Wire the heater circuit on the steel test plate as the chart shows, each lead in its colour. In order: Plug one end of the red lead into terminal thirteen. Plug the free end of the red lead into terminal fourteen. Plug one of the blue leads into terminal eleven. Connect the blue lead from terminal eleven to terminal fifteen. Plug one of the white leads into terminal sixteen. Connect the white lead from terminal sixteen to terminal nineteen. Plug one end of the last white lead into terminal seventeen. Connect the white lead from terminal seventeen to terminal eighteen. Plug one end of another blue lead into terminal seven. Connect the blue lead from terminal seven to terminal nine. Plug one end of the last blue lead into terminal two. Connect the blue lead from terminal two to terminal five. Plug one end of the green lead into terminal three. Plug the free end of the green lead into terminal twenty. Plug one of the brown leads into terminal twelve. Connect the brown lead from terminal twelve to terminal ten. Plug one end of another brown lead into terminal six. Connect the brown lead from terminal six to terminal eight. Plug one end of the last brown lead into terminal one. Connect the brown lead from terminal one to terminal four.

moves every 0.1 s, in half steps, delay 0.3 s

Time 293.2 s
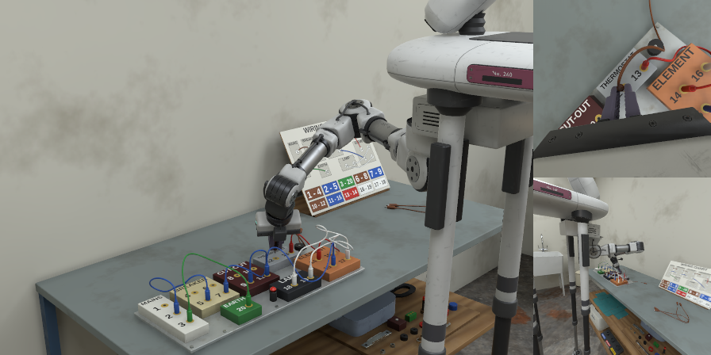C518 R504680650493585552599500512010e562600686

R504520506
R504522504
R502518502
R500518500
R498520500
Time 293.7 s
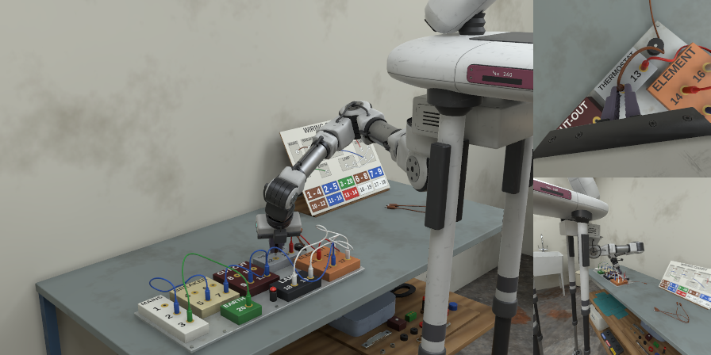C518 R505683650494585552599499512010e562602686

R500524500498500498500
R500530500496500498500
R500526500
hold
R502516500e506502502
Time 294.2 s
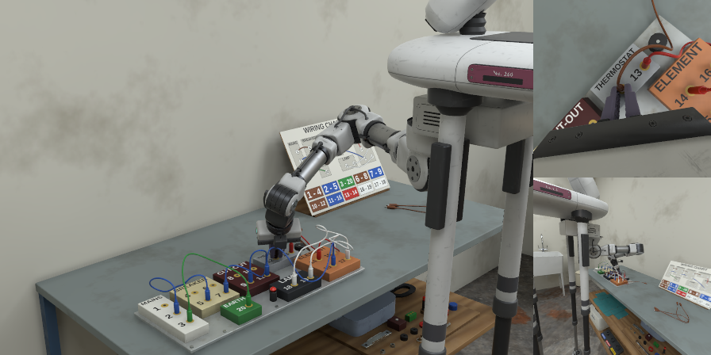C518 R504686651494585553599499512010e561605686

R502510500496500500500e506498502
R502504500e506496502
R502498500
R500498500498500498500
hold
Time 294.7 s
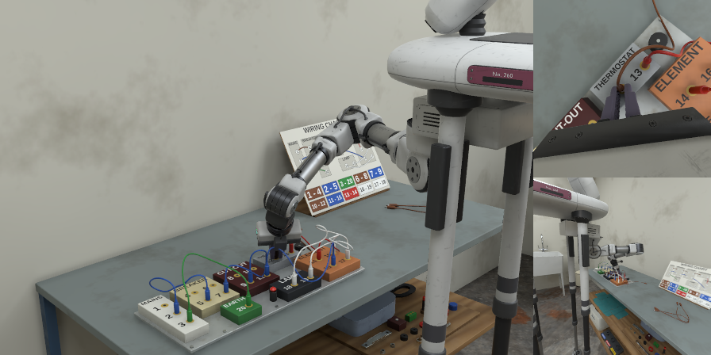C518 R504686651494585553599500512010e561604686

hold
R502498498500500500516
R502500498
hold
hold
hold
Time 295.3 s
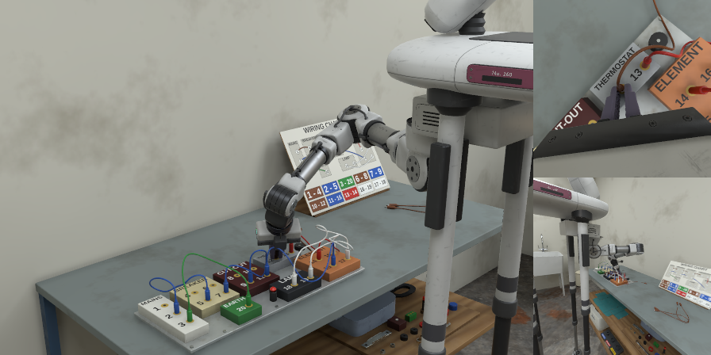C518 R504686651494585552599499512010e561604686

hold
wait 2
R500482490
R502460476
R505434460e484468490
R505414450500498500500e482456488
